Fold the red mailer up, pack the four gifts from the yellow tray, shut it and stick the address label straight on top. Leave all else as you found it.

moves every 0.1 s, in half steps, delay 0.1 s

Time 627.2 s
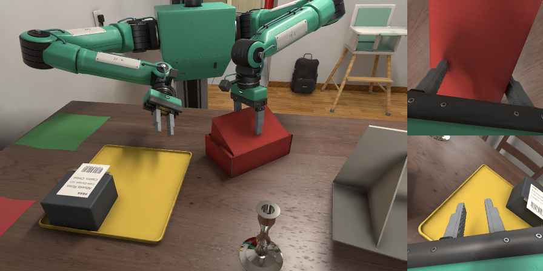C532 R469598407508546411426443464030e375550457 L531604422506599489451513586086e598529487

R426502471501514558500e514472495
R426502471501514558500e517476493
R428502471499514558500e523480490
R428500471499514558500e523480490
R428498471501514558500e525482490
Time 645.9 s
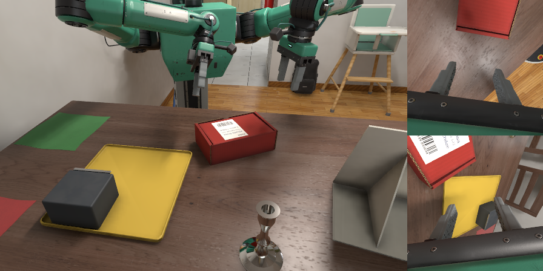C532 R495578435489570429525433430060e413519450 L561576438491600504467493594060e623524510

hold
hold
hold
hold
hold
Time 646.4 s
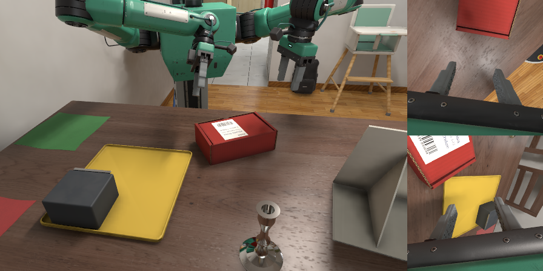C532 R495578435489570429525433430060e413519450 L561576438491600504467493594060e623524510

done
